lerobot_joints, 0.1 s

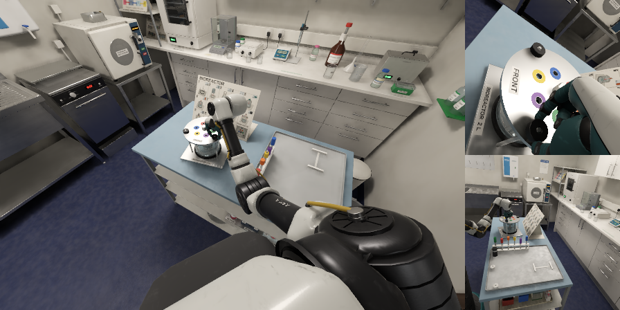R joints 36 1 91 17 -93 -21, 588 -187 183, 0 0 -100, 89 46 0, 13, tips 8 27 124, 19 65 126, 6 45 70, -10 42 62, -22 41 56. Torso joints 449. Base. Head -25 50. Camera 63 -36 688, 58 -27 -77, -42 -91 0
{"j1.pos": 36.4, "j2.pos": 0.9, "j3.pos": 91.0, "j4.pos": 16.8, "j5.pos": -93.3, "j6.pos": -21.4, "grip.pos": 13, "thumb_x.pos": 8.1, "thumb_y.pos": 27.2, "thumb_z.pos": 124.3, "index_x.pos": 19.3, "index_y.pos": 64.6, "index_z.pos": 125.6, "middle_x.pos": 6.3, "middle_y.pos": 44.8, "middle_z.pos": 69.9, "ring_x.pos": -9.7, "ring_y.pos": 42.0, "ring_z.pos": 61.6, "little_x.pos": -21.8, "little_y.pos": 40.9, "little_z.pos": 56.0, "t1.pos": 449.4, "forward.pos": 0.0, "left.pos": 0.0, "turn_left.pos": 0.0, "pan.pos": -25.0, "tilt.pos": 49.9}

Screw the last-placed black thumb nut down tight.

{"j1.pos": 36.4, "j2.pos": 0.8, "j3.pos": 91.2, "j4.pos": 16.7, "j5.pos": -93.5, "j6.pos": -21.4, "grip.pos": 0, "thumb_x.pos": 15.6, "thumb_y.pos": 32.2, "thumb_z.pos": 122.8, "index_x.pos": 15.8, "index_y.pos": 60.1, "index_z.pos": 124.1, "middle_x.pos": 6.3, "middle_y.pos": 44.8, "middle_z.pos": 69.1, "ring_x.pos": -9.7, "ring_y.pos": 42.0, "ring_z.pos": 61.6, "little_x.pos": -20.9, "little_y.pos": 41.0, "little_z.pos": 55.2, "t1.pos": 449.4, "forward.pos": 0.0, "left.pos": 0.0, "turn_left.pos": 0.0, "pan.pos": -24.9, "tilt.pos": 49.9}
